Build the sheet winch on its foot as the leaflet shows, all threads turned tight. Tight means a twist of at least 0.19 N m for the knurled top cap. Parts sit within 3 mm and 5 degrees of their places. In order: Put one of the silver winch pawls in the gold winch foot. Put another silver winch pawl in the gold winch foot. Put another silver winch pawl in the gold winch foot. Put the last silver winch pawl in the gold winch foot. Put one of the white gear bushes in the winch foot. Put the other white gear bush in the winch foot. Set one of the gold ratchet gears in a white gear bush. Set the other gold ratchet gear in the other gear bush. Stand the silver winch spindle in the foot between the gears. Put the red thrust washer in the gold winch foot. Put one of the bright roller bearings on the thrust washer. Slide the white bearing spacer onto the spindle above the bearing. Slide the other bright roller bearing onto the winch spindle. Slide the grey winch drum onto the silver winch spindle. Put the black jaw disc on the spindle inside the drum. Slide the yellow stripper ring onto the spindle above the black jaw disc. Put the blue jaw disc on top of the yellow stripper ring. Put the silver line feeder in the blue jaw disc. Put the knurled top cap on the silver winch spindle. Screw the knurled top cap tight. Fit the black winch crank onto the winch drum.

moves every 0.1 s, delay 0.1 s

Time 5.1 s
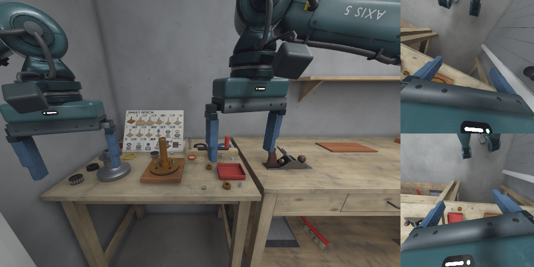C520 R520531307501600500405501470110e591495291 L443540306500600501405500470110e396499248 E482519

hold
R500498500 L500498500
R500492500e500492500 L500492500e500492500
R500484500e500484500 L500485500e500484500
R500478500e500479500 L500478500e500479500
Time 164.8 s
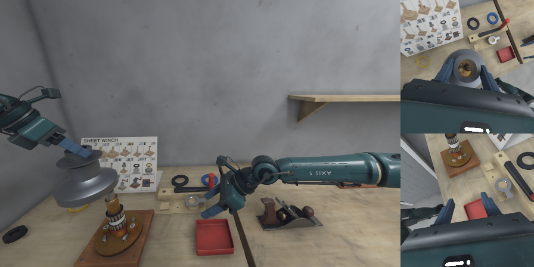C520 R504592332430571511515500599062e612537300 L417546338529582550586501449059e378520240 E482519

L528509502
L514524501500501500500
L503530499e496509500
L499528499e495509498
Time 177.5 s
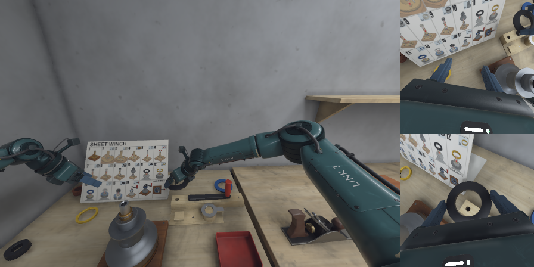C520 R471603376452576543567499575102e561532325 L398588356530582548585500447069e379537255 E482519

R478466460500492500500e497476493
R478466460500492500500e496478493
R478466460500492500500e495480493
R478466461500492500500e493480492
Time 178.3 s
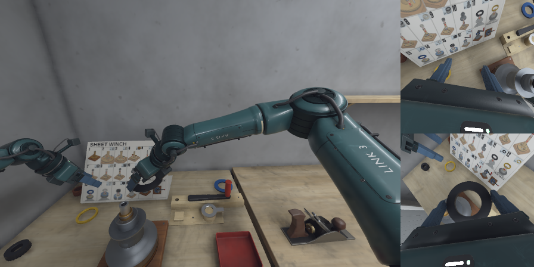C520 R452573342444576532548499588102e557514319 L398588356530582548585500447069e379537255 E482519

R478486459499493500500
R482510468500494500500
R489532480500495500500
R495539492500497501500
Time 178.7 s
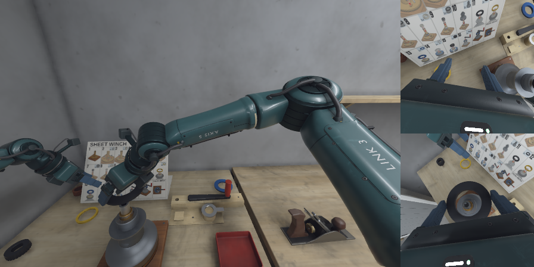C520 R444574326441577526539499592102e549510317 L398588356530582548585500447069e379537255 E482519

R499534498
R500527500
R500521500e495507503
R500511500
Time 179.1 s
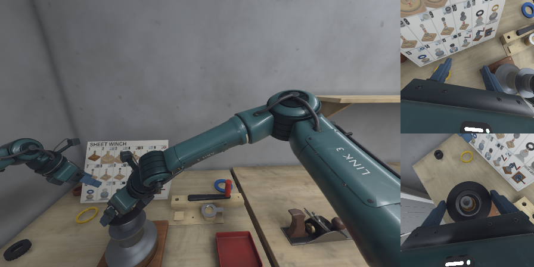C520 R443586325440576525538500592102e546515319 L398588356530582548585500447069e379537255 E482519

R501503500
hold
hold
R499504500
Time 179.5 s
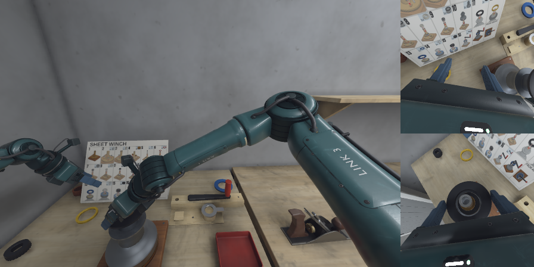C520 R443588325440576525538500592102e545516319 L398588356530582548585500447069e379537255 E482519

R499508500
R500509500
R500506500499500500500
R500505499
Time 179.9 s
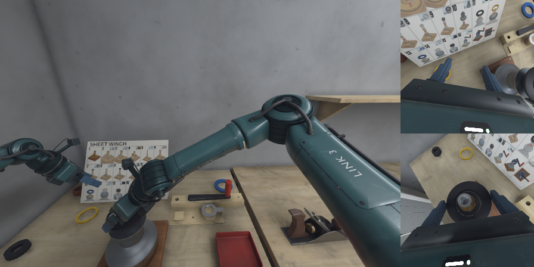C520 R443591325440576525538500592102e545517320 L398588356530582548585500447069e379537255 E482519

R500507499
R500511500
R500515500
R500513500
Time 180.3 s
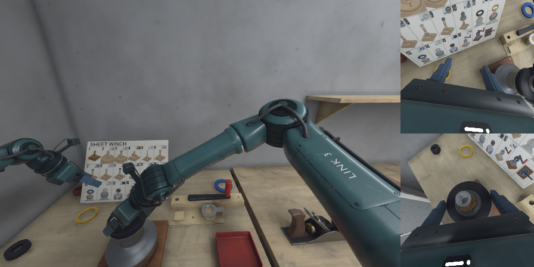C520 R443594325440576524538500592102e544519321 L398588356530582548585500447069e379537255 E482519

R500509500
R500505500
hold
hold
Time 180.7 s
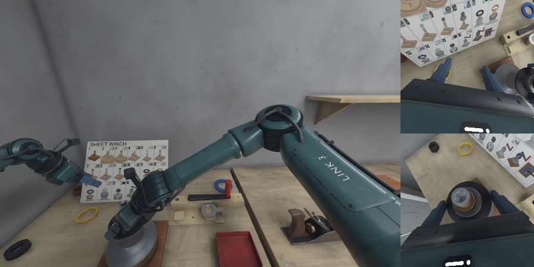C520 R443598325440576525538500592102e543523322 L398588356530582548585500447069e379537255 E482519

R500501500500500499510
hold
hold
hold
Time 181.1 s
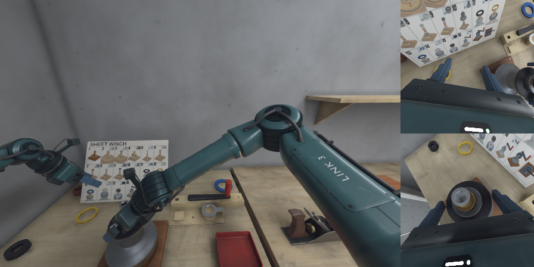C520 R443598325441577525538500592110e543522322 L398588356530582548585500447069e379537255 E482519

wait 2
R503492499e503491497 L495507501500498500513
R508484499 L490516503499495500525
R520482503 L483526505499490501500
R532485510 L479532507498487501500
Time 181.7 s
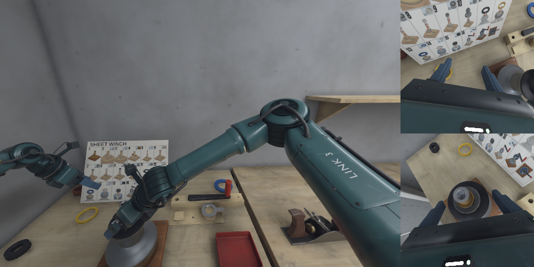C520 R446594325441577525538500592110e545519321 L395592357528583549587499451069e379539255 E482519

R542492518e544493497 L477537507498485501500
R547498522e548497495 L476538507498484501500
R548502524e549501494 L475538506497483501500
R548503524 L475538506497483501500
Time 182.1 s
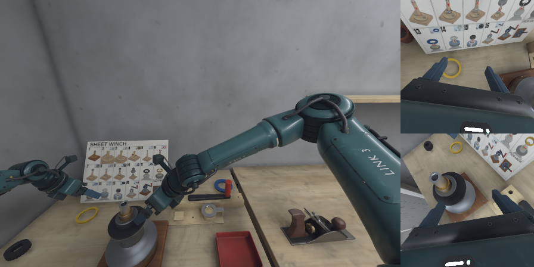C520 R467591334441577525538500592110e568517319 L384610360513585551597499476094e381545259 E482519

R546503523500500500500e549516492 L478537506498485501500
R543503521 L481536505498487501500
R532502516 L488527503499491501500
R521501511500500500500e522511494 L494518501500495500500
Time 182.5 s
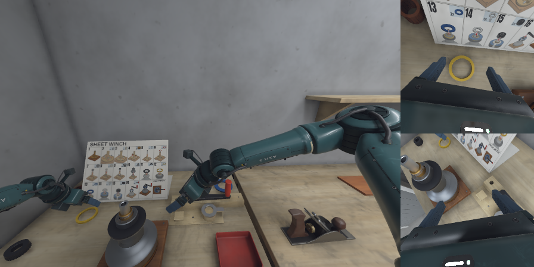C520 R485592343440576525538500592110e587523315 L376625362503587550600500494094e385552264 E482519

R510501505 L498509500500498500500
R503501502
L500501500
R500500500
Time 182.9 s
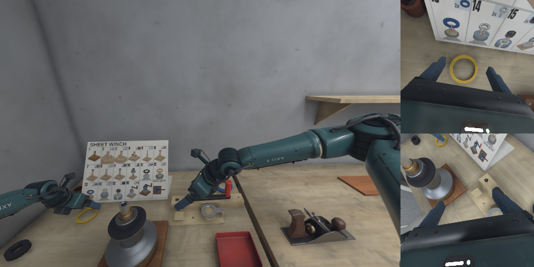C520 R487593345440577525538500592110e590525314 L375628362502587550600500496094e385553265 E482519

hold
L499504498
L498509497
L497514497
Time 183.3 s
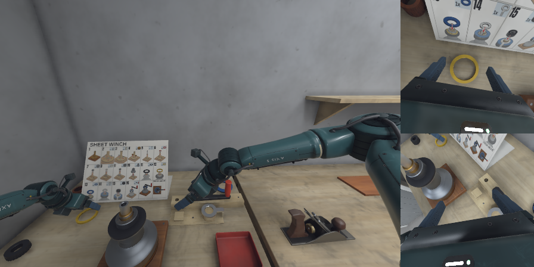C520 R487593345441577525538500592110e590525314 L375630361502587550600500496094e385554265 E482519

L498515499
L500514500
L500510500
hold
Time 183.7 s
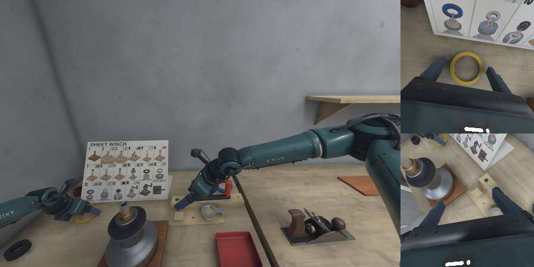C520 R487593345441577525538500592110e590525314 L375635361502587550600500496094e386557265 E482519

L500501500
hold
L501500500500500500460
L500500500500500500460
L500500500500500500460
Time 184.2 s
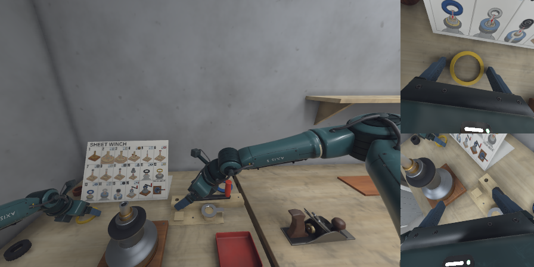C520 R487593345441577525538500592110e590525314 L375636361502587550600500496089e386558265 E482519

L500500500500500500460
L500500500500500500460
L500500500500500500490
L500500500500500500490
L500500500500500500490
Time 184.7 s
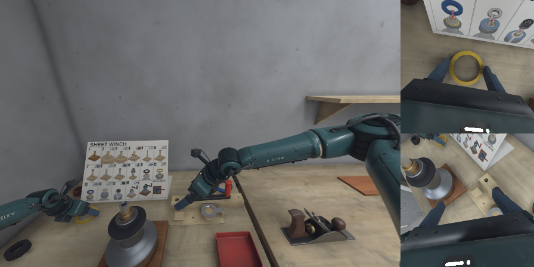C520 R487593345441577525538500592110e590525314 L375636361502587550600500496076e386558265 E482519

hold
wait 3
L500489500
L501477500500501500500
L505464498500503500500
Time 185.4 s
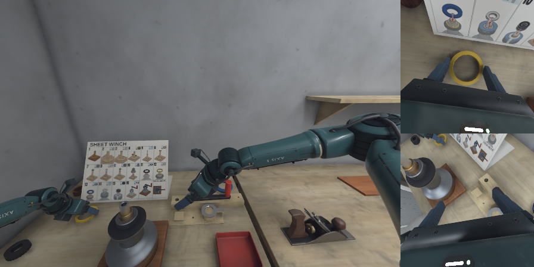C520 R487593345441577525538500592110e590525314 L375631361502587550600500495076e385555264 E482519

L511457494500506500500
L518453490500507500500
L525456487499507500500e491468484
L533461484499508500500
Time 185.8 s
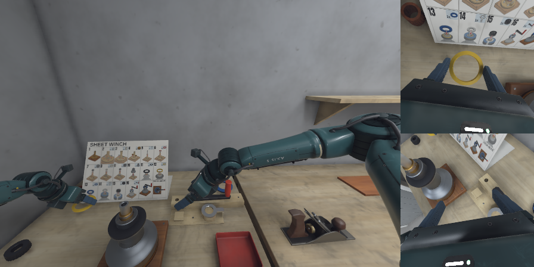C520 R487592345441577525538500592110e590525314 L382611357507587550599500486076e380542258 E482519

L538465482499508500500
L540469480500508500500
L543471479500509499500
L543473479499509499500
